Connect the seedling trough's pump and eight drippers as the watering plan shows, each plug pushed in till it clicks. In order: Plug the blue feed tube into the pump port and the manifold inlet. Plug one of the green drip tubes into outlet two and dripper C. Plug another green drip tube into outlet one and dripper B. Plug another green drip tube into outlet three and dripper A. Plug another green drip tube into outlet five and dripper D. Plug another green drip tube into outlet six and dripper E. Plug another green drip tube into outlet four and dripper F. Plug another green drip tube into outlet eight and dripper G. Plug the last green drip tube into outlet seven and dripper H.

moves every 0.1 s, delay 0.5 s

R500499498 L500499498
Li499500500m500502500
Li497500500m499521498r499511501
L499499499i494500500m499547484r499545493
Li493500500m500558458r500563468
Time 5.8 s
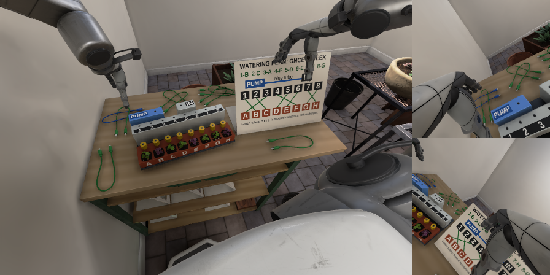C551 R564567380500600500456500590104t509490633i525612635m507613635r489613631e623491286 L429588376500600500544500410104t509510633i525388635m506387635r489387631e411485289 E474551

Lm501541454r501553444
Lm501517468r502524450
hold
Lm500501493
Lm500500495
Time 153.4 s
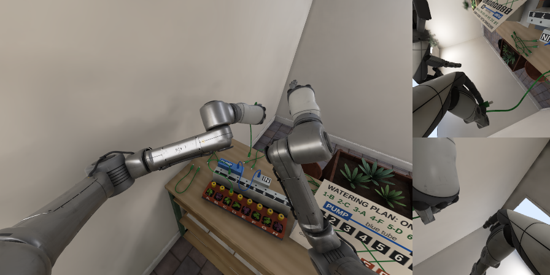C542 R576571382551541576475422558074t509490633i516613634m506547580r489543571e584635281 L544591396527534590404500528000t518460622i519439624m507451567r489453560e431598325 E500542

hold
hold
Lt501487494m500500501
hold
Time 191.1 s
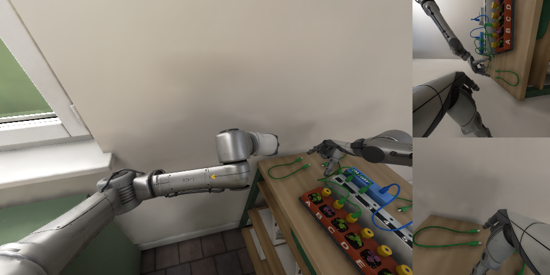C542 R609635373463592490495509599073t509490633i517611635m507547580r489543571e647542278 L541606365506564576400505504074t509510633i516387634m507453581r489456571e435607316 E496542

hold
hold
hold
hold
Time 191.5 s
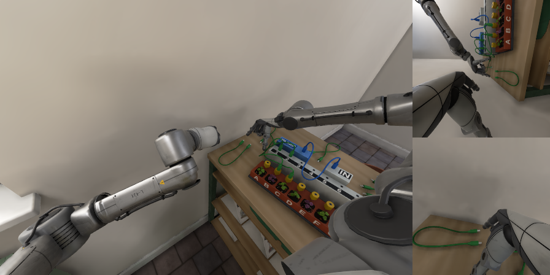C542 R551635404469592477459509591073t509490633i517611635m507547580r489543571e621542329 L491606372478564573406505467074t509510633i516387634m507453581r489456571e409607287 E475542

hold
R502500505504500505500t500502501i499497501
R505501512507501510500t501506501i500493501
R511501518511502513500t502509501i500490501
R517500522513501512500t502510500i500490500
R523496524512497510500t502510500i500491499
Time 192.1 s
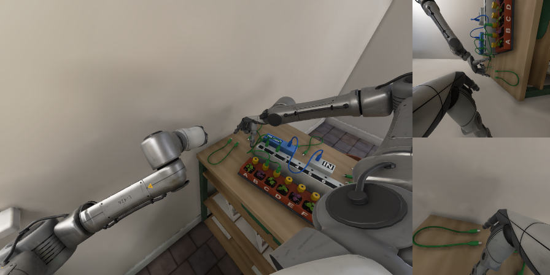C542 R542635406471592476454509588073t509490633i517611635m507547580r489543571e616542336 L484606371474564572408505462074t509510633i516387634m507453581r489456571e407607282 E472542

R526492523509493508500t502509498i500491495
R528489521505489506500t502509495i500490492
R526488518500485503500t502509492i500490490
R522491514495483500500t502510490i500491492e475524522
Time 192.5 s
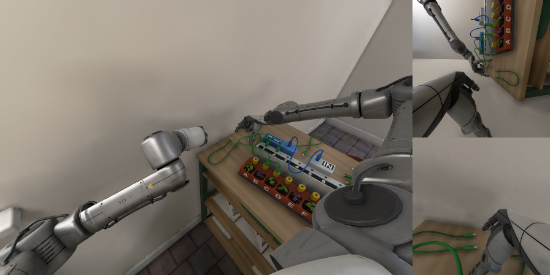C542 R544636412460590484455495589063t510496634i516603636m507547580r489543571e617545335 L484606371474564572408505462074t509510633i516387634m507453581r489456571e407607282 E472542

R517495510492483497500t502510493i500491496
R513500506490483495500t502510496i501490499
R509507502488483494500t501507499i500495500 L499499498
R505512500489486494500t501505500i501495500
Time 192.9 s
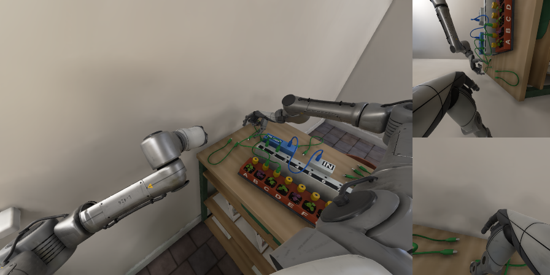C542 R554634422450586492449479583043t512509632i516589631m507547580r489543571e620561331 L484606371474564572408505462074t509510633i516387634m507453581r489456571e407607282 E472542

R500516498492490495500t501504500i501496500
R497514496495494497500t501504500
R497507496t501504500i500498500
Rt500504499i500495498m500500499
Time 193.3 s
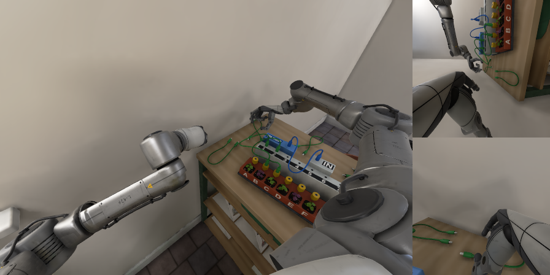C542 R563632426456585472430487571024t515522622i517577624m507547580r489543571e609568341 L484606371474564572408505462074t509510633i516387634m507453581r489456571e407607282 E472542

Rt500501500i499500500m500499500
R498497497t500501500i500501500
hold
hold
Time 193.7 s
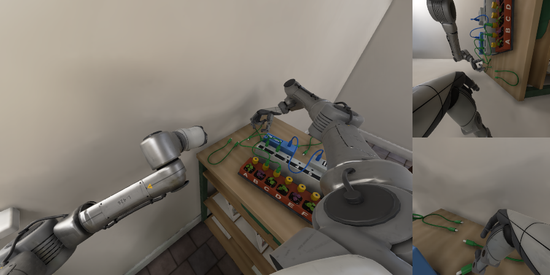C542 R565639425464582456420498561016t516528622i518571624m507547580r489543571e589573352 L484606371474564572408505462074t509510633i516387634m507453581r489456571e407607282 E472542

Rm500501500
hold
R499496495
hold
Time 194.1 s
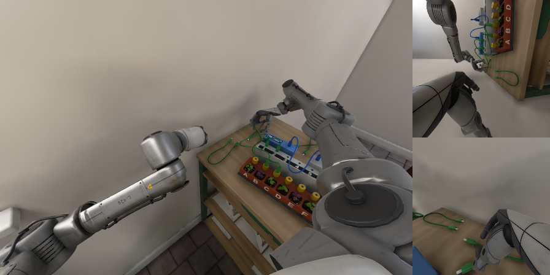C542 R564639425465583455420499560012t516530622i518570623m507547580r489543571e587573354 L484606371474564572408505462074t509510633i516387634m507453581r489456571e407607282 E472542

hold
hold
hold
R492501494
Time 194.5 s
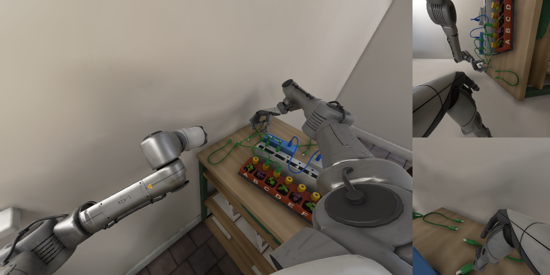C542 R564639425466583455420499560012t516531622i518571623m507547580r489543571e587573354 L484606371474564572408505462074t509510633i516387634m507453581r489456571e407607282 E472542

R485504491500500499500
R481508489
R482510489
R486514492500501500500
R491516494
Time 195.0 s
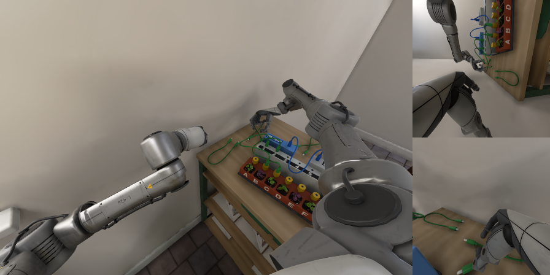C542 R564639425466583455420499560012t516531622i518571623m507547580r489543571e589573353 L484606371474564572408505462074t509510633i516387634m507453581r489456571e407607282 E472542

R495514496501501500500e493507502
R498510497501501500500
R500504498
hold
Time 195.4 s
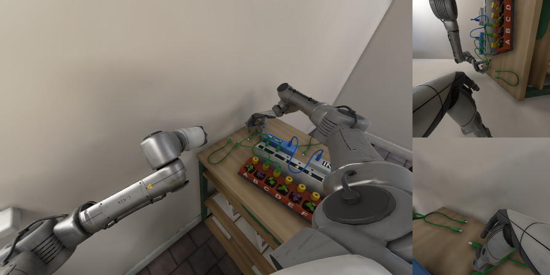C542 R558642422467583455420500560012t516531622i518571623m507547580r489543571e595575349 L484606371474564572408505462074t509510633i516387634m507453581r489456571e407607282 E472542

hold
hold
Rt500502501i500497501
R500500498t500504501i500496501
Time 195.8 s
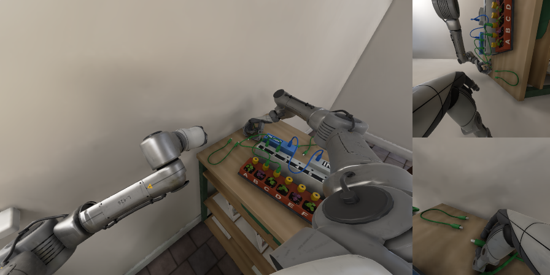C542 R556649421466583456421500561012t516531622i518571623m507547580r489543571e594578348 L484606371474564572408505462074t509510633i516387634m507453581r489456571e407607282 E472542

Ri500495500
Rt501505500i501495500
Rt501505500i501495500
Ri501495500
Rt501504500i500495500
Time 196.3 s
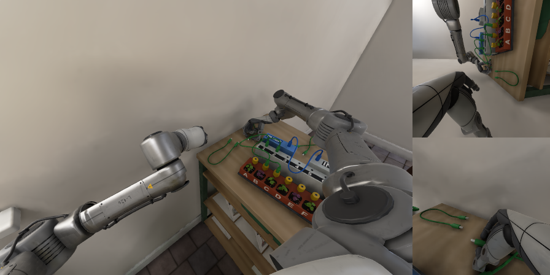C542 R556649421466583456421500561011t517532622i518570624m507547580r489543571e594578349 L484606371474564572408505462074t509510633i516387634m507453581r489456571e407607282 E472542

Rt500505498i500495497m500500499
Rt502516493i503485491m500500497r500501497
Rt503526487i505476483m500500496r500500497
Rt503528487i505474483r500500497
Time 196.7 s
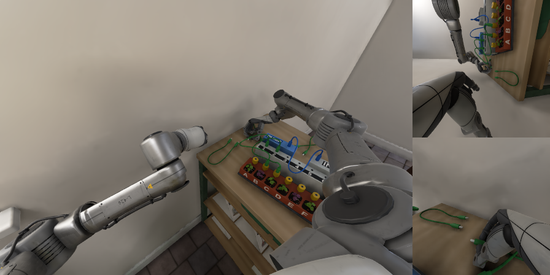C542 R556649421466583456421500561002t517537622i519564624m507547580r489543571e594578348 L484606371474564572408505462074t509510633i516387634m507453581r489456571e407607282 E472542

Rt503525489i503477486m500500497r500500497
Rt502520492i503482490m500500497r500500497
Rt501514495i502486493m500500497r500500497
Rt501516494i503485492m500500497r500501497
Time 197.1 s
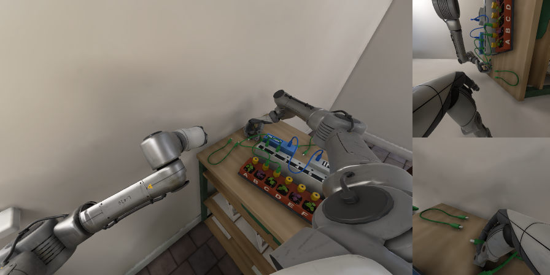C542 R556649421466583456421500561000t518539621i521562623m507547578r489544570e594578348 L484606371474564572408505462074t509510633i516387634m507453581r489456571e407607282 E472542

Rt501513495i503487493m500500497r500501497
Rt501516494i503484492m500500497r500501497 L500499499
R499496498t502520491i504480488m500500497r500501497
R499490498t502523489i504478486m500501497
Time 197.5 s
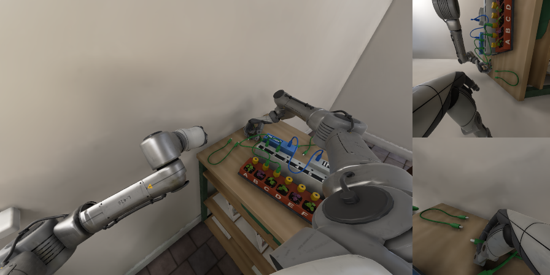C542 R556649421466583456421500561000t518540621i519562623m507547574r489544566e594578348 L484606371474564572408505462074t509510633i516387634m507453581r489456571e407607282 E472542

R500483498501500500500t502522490i504479487r500501499
R500477497502500499500t501517493i503483491m500501498r500501499
R499472497503501498500t500511496i502489495m500501498
R499466497504501498500t500511496
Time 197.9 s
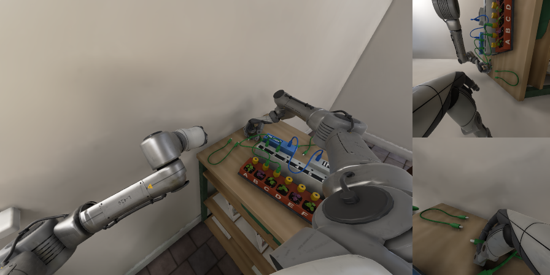C542 R556649421466583456421500561000t518540621i520562623m507547570r489545562e594578348 L484606371474564572408505462074t509510633i516387634m507453581r489456571e407607282 E472542

R499460496505501498500t501512495m499500500e520474492
R498455495506501497500t501515494i502485492m500500501e520468492
R498449495507501496500t501514495i502487493
R497444494508501495500t502516493i503484491
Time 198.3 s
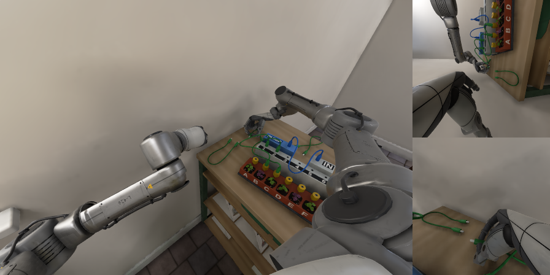C542 R556643421467584457421500561000t518540621i522562623m507549567r489546560e598575347 L484606371474564572408505462074t509510633i516387634m507453581r489456571e407607282 E472542

R496442493510502494500t502519491i503482489
R494442492511503494500t502522489i504479487
R493443491512503493500t502525488i505477485
R492443491512502492500t503527486i505475483
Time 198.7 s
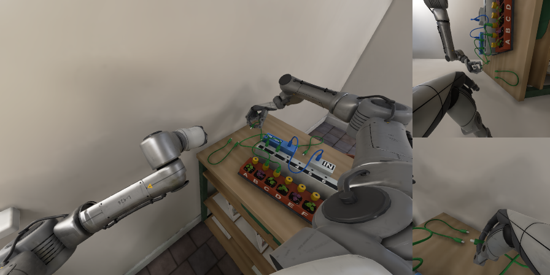C542 R555626420470589464422499562000t518539622i520562623m507549567r489546560e608563342 L484606371474564572408505462074t509510633i516387634m507453581r489456571e407607282 E472542

R490443490513502491500t503527486
R489443489513502491500t503528486i505474483
R487444488514503490500t503528486
R487445488514503489500t503528486
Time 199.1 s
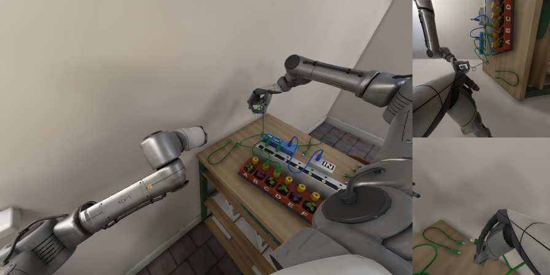C542 R554604418478595479424497564000t518540621i520561623m507549567r489546560e617546335 L484606371474564572408505462074t509510633i516387634m507453581r489456571e407607282 E472542

R485446487514502489500t503528486
R484446486514502489500t503528485
R483447485514502488500t503528485
R481447485515501488500t503528485e492499511
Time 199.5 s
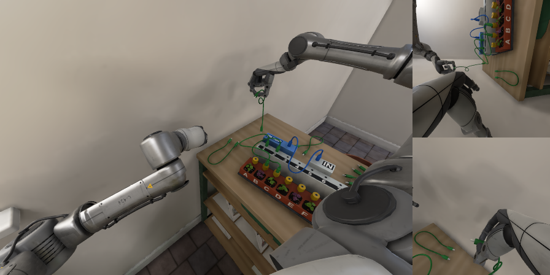C542 R551581416490599497425495566000t518540621i519561623m507549567r489546560e621531327 L484606371474564572408505462074t509510633i516387634m507453581r489456571e407607282 E472542

R480448484514501487500t503528485e488503518
R479449483514501487500t503528485
R478451483514500486500t503528485
R478451482514499486500t503528485
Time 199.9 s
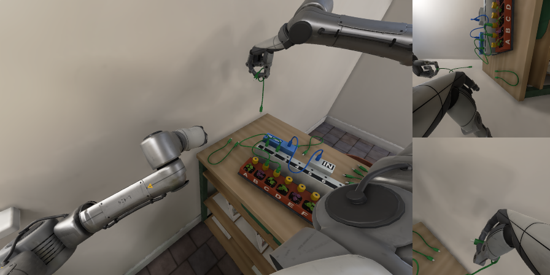C542 R545559412507598518427493568000t518540622i520561623m507549567r489546560e622524323 L484606371474564572408505462074t509510633i516387634m507453581r489456571e407607282 E472542

R477452480513498486500t503528485
R476453479513497486500t503528485i505475484
R476456478512497486500t503528485
R477459479511496486500t503528485
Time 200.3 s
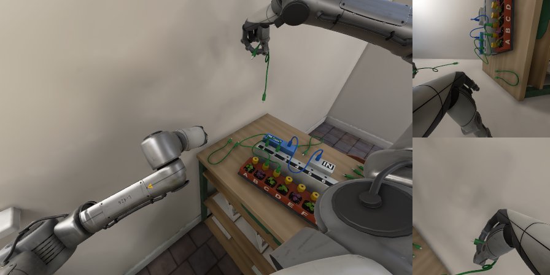C542 R538537406524590537426492567000t518540622i520561623m507549567r489546560e618524329 L484606371474564572408505462074t509510633i516387634m507453581r489456571e407607282 E472542

R480463481510496488500t503528485
R482467483509496489500t503528485e476484511
R485472485508496491500t503526487i505477486e483480503
R488477486506496492500t502521490i504482490m500500499r500501499e488482500
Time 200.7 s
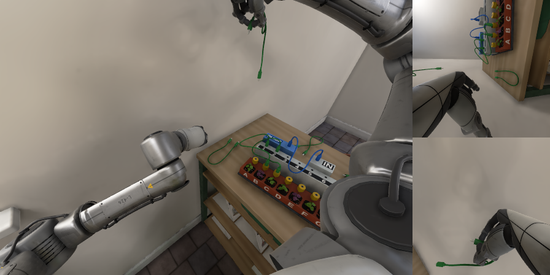C542 R530517399538575554423493564000t518540622i519561622m507549567r489546560e606524341 L484606371474564572408505462074t509510633i516387634m507453581r489456571e407607282 E472542

R490481488505497494500t501516493i502486493m500500498e490487501
R492484491504497496500t501513495i502489495m500500499e493491501
R495489494503498497500t501513495e497493499
R498495496t501514494m500500501r500500501
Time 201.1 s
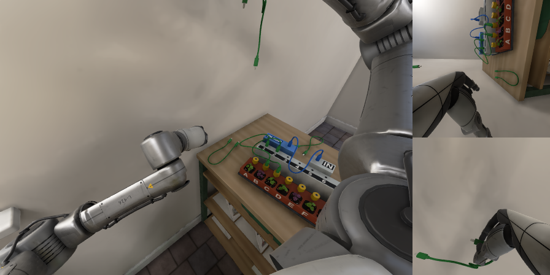C542 R523502393546559566419497559000t518540622i519561623m507549567r489546560e594518348 L484606371474564572408505462074t509510633i516387634m507453581r489456571e407607282 E472542

Rt501514494
Rt501514494
Rt501513494
Rt500513494r500499500
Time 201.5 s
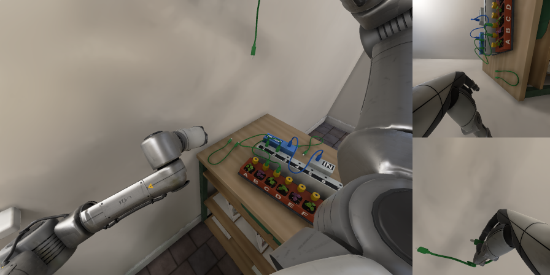C542 R519494390547551572416499555000t518539622i519561623m507549566r489547559e590512348 L484606371474564572408505462074t509510633i516387634m507453581r489456571e407607282 E472542

Rt500513494m500499501
R500500499t500514494
Rt500514494
Rt500514494
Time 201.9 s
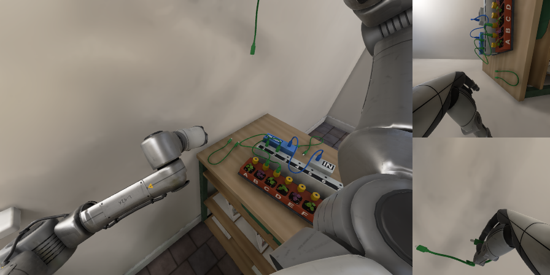C542 R519494389547550572416500555000t518540622i519562623m507549567r489547560e590511347 L484606371474564572408505462074t509510633i516387634m507453581r489456571e407607282 E472542

Rt500514494
Rt500514494
Rt500514494
Rt500514494
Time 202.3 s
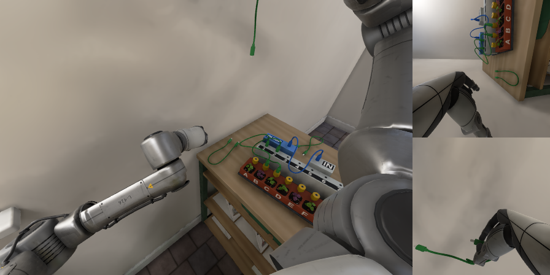C542 R519494390547550572416500555000t518539622i519561623m507548568r489546560e590511347 L484606371474564572408505462074t509510633i516387634m507453581r489456571e407607282 E472542

Rt500514494
Rt500514494
Rt500514494
Rt500514494
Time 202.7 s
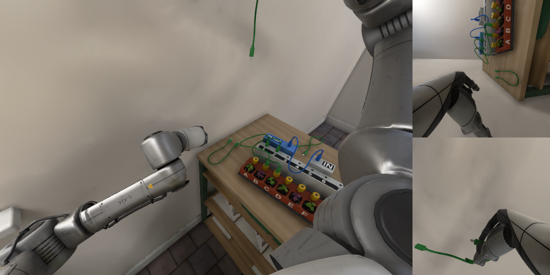C542 R519494390547550572416500555000t518539622i519561623m507548568r489546560e590511347 L484606371474564572408505462074t509510633i516387634m507453581r489456571e407607282 E472542

Rt500514494
Rt500514494
Rt500513494
Rt500513494
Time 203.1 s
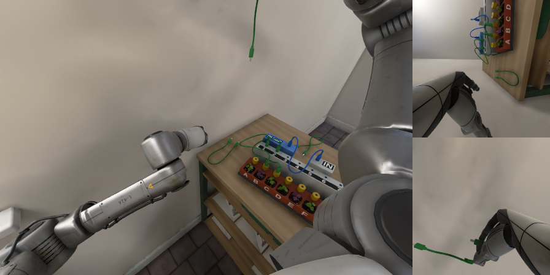C542 R519494390547550572416500555000t518539622i519561623m507548568r489546560e590511347 L484606371474564572408505462074t509510633i516387634m507453581r489456571e407607282 E472542

Rt500514495 B499501495
Rt500514495 B498505481
Rt500514495 B496510464
Rt500514494 B495514448
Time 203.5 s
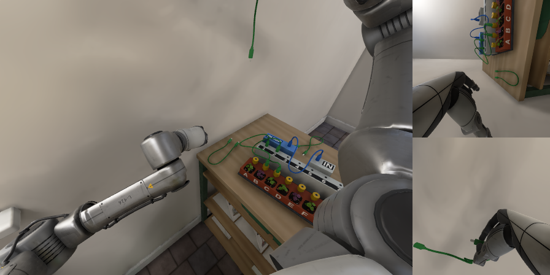C542 R519494390547550572416500555000t518539622i519561623m507548568r489546560e590511347 L484606371474564572408505462074t509510633i516387634m507453581r489456571e407607282 E472542

Rt500514494 B494516437
Rt500514494 B494518430
Rt500514494 B493518429
Rt500514494 B493517433
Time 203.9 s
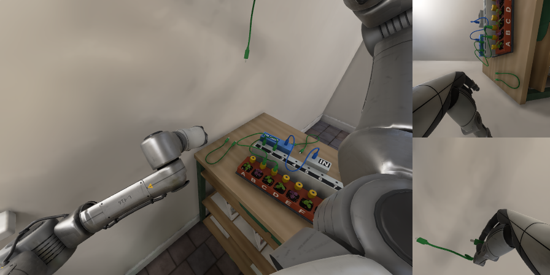C542 R519494389547550572416500555000t518539622i519561623m507548568r489546560e589511348 L484606371474564572408505462074t509510633i516387634m507453581r489456571e407607281 E472542

Rt500514494 B494515441
Rt500514494 B495512453
Rt500514494 B497508469
Rt500514494
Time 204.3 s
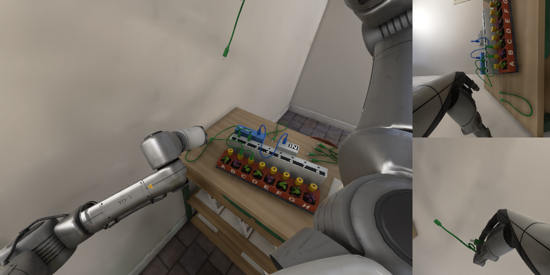C542 R519494389547550572416500555000t518539622i519561623m507548568r489546560e587511350 L484606371474564572408505462074t509510633i516387634m507453581r489456571e406607281 E472542

Rt500514494
Rt499514495
Rt499514495
Rt499514494
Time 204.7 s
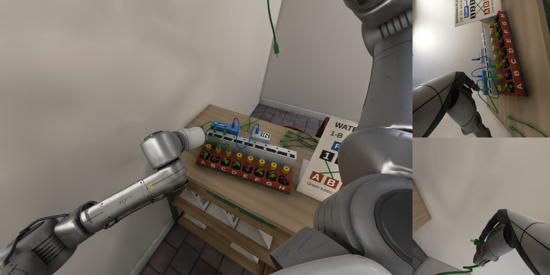C542 R519494390547550572416500555000t518539622i519561623m507548568r489546560e589511349 L484606371474564572408505462074t509510633i516387634m507453581r489456571e407607282 E472542

Rt499514494
Rt499514494
Rt499514494
Rt499514494
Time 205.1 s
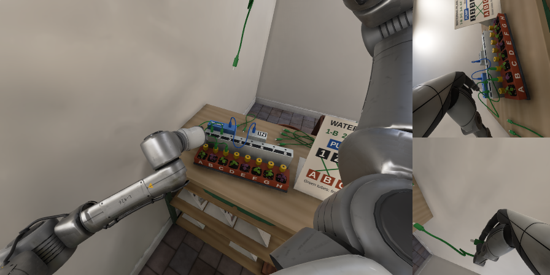C542 R519495390547550572416500555000t518539622i519561623m507548568r489546560e590511347 L484606371474564572408505462074t509510633i516387634m507453581r489456571e407607282 E472542

Rt499514494
Rt499514494
Rt499514494
Rt499514494
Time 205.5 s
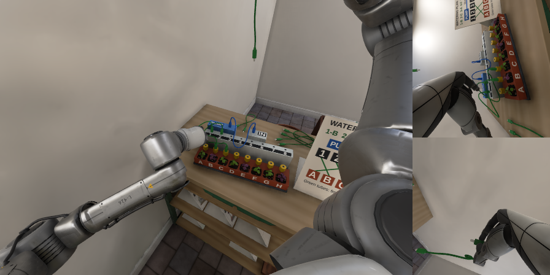C542 R519494390547550572416500555000t518539622i519561623m507548568r489546560e590511347 L484606371474564572408505462074t509510633i516387634m507453581r489456571e407607283 E472542

Rt499514494
Rt499514494
Rt499514494
Rt499514494
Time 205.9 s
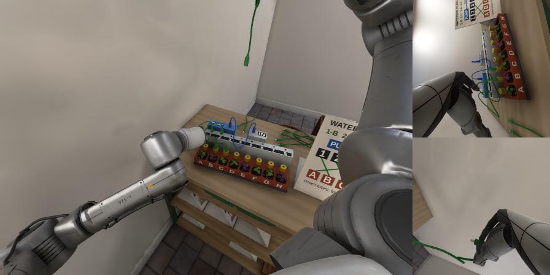C542 R519494390547550572416500555000t518539622i519561623m507548568r489546560e590511347 L484606371474564572408505462074t509510633i516387634m507453581r489456571e407607282 E472542

Rt499514494
Rt499514494
Rt499514494
Rt499514495
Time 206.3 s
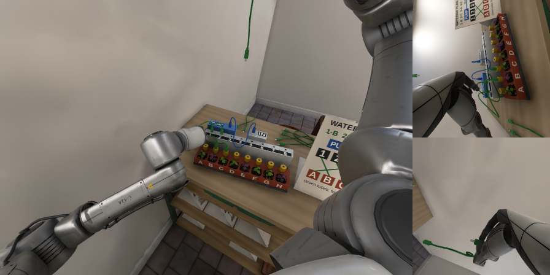C542 R519494390547550572416500555000t518539622i519561623m507548568r489546560e590511347 L484606371474564572408505462074t509510633i516387634m507453581r489456571e407607282 E472542

Rt499514495
Rt499514494
Rt499514494
Rt499514494
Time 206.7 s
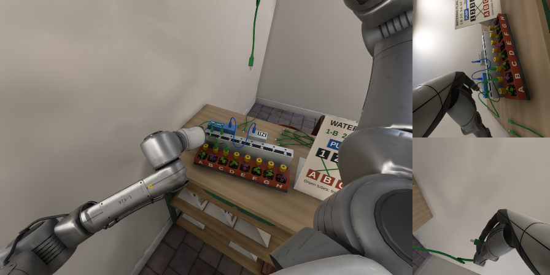C542 R519494390547550572416500555000t518539622i519561623m507548568r489546560e590511347 L484606371474564572408505462074t509510633i516387634m507453581r489456571e407607282 E472542

Rt499514494
Rt499514494
Rt499514494
Rt499514494
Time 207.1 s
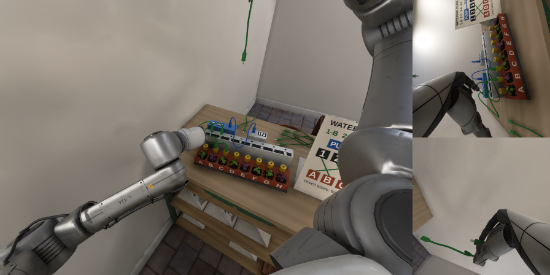C542 R519494390547550572416500555000t518539622i519561623m507548568r489546560e590511347 L484606371474564572408505462074t509510633i516387634m507453581r489456571e407607282 E472542

Rt499514494
Rt499514494
Rt499514494
Rt499514494
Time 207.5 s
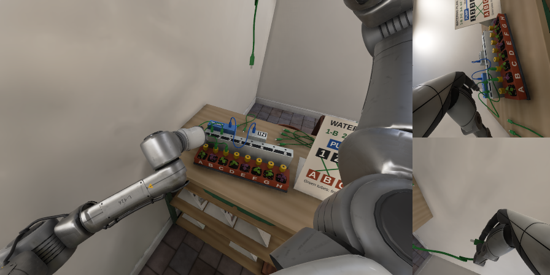C542 R519494390547550572416500555000t518539622i519561623m507548568r489546560e590511347 L484606371474564572408505462074t509510633i516387634m507453581r489456571e407607282 E472542

Rt498514494
Rt498514494
Rt498514494
Rt498514494
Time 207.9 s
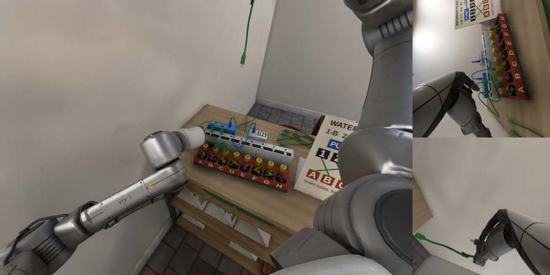C542 R519494390547550572416500555000t518539622i519561623m507548568r489546560e590511347 L484606371474564572408505462074t509510633i516387634m507453581r489456571e407607282 E472542

Rt498514494
Rt498514494
Rt498514494
Rt498514494
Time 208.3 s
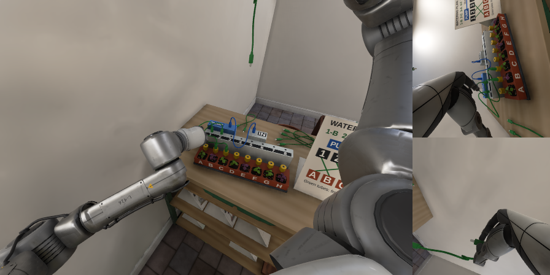C542 R519494390547550572416500555000t518539622i519561623m507548568r489546560e590511347 L484606371474564572408505462074t509510633i516387634m507453581r489456571e407607282 E472542

Rt498514494
Rt498514494
Rt498514494
Rt498514494
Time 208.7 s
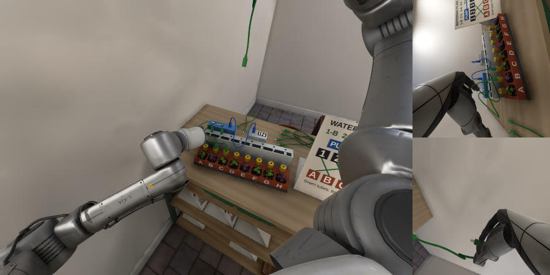C542 R519494390547550572416500555000t518539622i519561623m507548568r489546560e590511347 L484606371474564572408505462074t509510633i516387634m507453581r489456571e407607282 E472542

Rt498514494
Rt498514494
Rt498514494
Rt498514494
